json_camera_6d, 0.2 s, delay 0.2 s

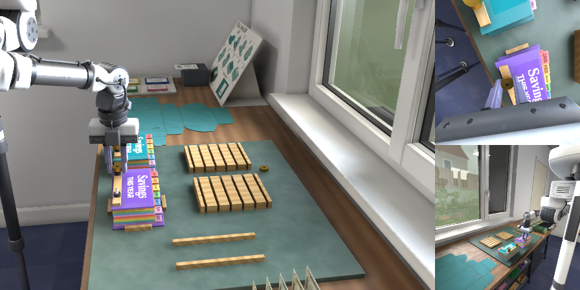R -244 55 1179, -2 91 41, 100 -1 7, 23. Base. Camera 627, 2 -92 -40
{"arm": {"position": [-0.244, 0.055, 1.179], "rotation": [-0.073, -0.406, 0.911, 0.997, -0.015, 0.073], "gripper": 0.023}, "base": [0.000, 0.000, 0.000]}

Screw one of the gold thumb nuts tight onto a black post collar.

{"arm": {"position": [-0.243, 0.055, 1.179], "rotation": [0.740, -0.264, 0.619, 0.673, 0.311, -0.671], "gripper": 0.000}, "base": [0.000, 0.000, 0.000]}
